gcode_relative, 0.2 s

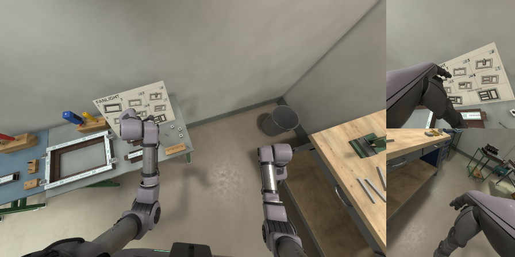R 322 -447 134, 21 -11 -97, -93 -31 -17, 96, tips 15 -12 123, 26 105 124, 5 106 125, -16 106 122, -40 102 103. L 493 302 310, 16 0 -99, -70 -70 -12, 71, tips 15 12 123, 26 -105 125, 5 -43 74, -11 -40 66, -27 -38 59. Base. Camera 216 4 964, 36 3 -93, 8 -100 0

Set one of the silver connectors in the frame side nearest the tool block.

T2 G91 G1 X0.0 Y0.0 Z0.0 A0.0 B0.0 C0.0 S71.3
M100 (base) -5.3 -15.7 -4.7
